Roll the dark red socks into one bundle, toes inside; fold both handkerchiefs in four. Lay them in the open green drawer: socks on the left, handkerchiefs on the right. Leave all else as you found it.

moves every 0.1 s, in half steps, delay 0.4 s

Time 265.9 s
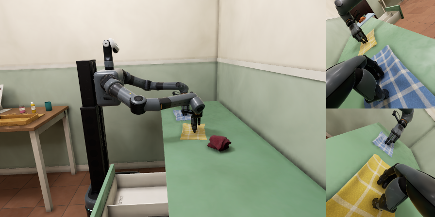C515 R543633585500600499511501599037t517520623i526573625m506573625r487541567e459576545 L536631680501600500493500600035t517479624i526426625m506428625r487460567e458579742

R502516496t500504500i500499499m500495500 Lt500494500m500506500
Rt500505500m500495500 Lt500494500m500506500
Ri500502500m500495500 Lt500493499m500506499
Rt500505500m500495500 Lt501493499m500506499
Rt500505500i500502501m500495500 Lt501493499m500506499
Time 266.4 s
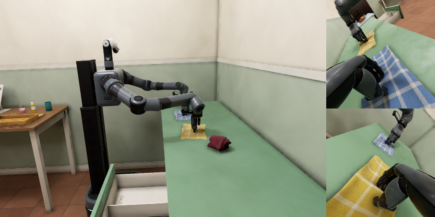C515 R543633585500600499511501599025t517524624i525567625m506565625r487541567e458576545 L536631680501600500493500600025t516472624i526426625m506435625r487460567e458579742

Rt500506500m500495500 Lm500505500
Rt500506500m500495500 Lt500495500m500505500
Rt500506500m500495500 Lm500505500
Rt501507500m500494500 Lt500495500m500501500
Rt501503499i500499500m500498499 Lt501494500
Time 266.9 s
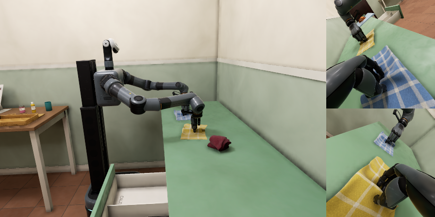C515 R543633585500600498511502599018t516528624i525566624m506558625r487541567e458576545 L536631680501600501493500600014t517465624i526426625m506443625r487460567e458579742

Rt501509497i500495499m500496498r500500499 Lt501496499i500502499m500502499
Rt501513496i499493499m500494497r500500497 Lt501493497i500505499m500506498r500500499
Rt501515496i499493499m500493497 Lt502489496i499507499m500508497r500500497
Rt501510497r500500497 Lt502486495i499507499m500509496
Rr500500497 Lr500500497
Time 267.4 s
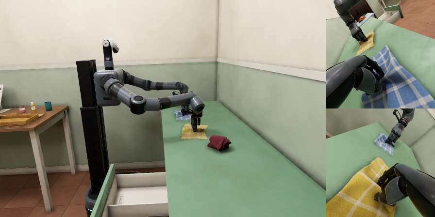C515 R543633585500600498511502599011t517533624i525567625m506553625r487541567e458575545 L536631680501600501493499600009t516461625i526427625m506445625r487460567e458579742

Rt501510497i500497499m500494497r500500497 Lr500500497
Rr500500497 L500514502r500500497
Rr500500497 Lr500500497
Ri500497499 Lr500500497
R502510498r500501497 L500510502
